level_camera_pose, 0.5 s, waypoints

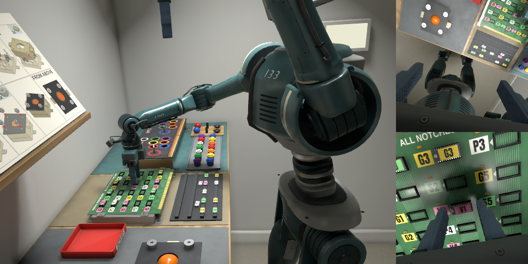R -267 567 1123, -1 100 -1, 7 1 100, 43. L -74 44 827, 0 100 0, -7 0 100, 110. Base. Camera 1482, -2 34 94, 100 7 0
R433642531499600499507501600043 L481511457500600500493500600110 B500500500

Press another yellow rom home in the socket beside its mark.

R470638502499600500507500600043 L482511457
